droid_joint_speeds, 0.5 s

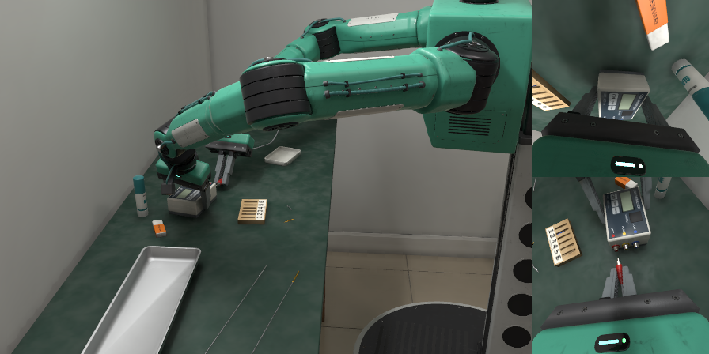R joints 81 14 -102 81 -78 37 -29, 616 128 23, 4 65 -76, 100 -6 0, 9. L joints 99 48 -124 90 118 -44 110, 648 256 32, 12 -41 -90, 98 -7 16, 78. Torso joints 588. Camera 86 1425 675, 28 -86 -42, -96 -29 -3

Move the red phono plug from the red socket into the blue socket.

[-0.05, -0.04, 0.09, -0.20, 0.11, 0.11, -0.22, 1.00, 0.00, -0.02, 0.00, 0.02, -0.02, 0.01, 0.04, 0.46, 0.000]
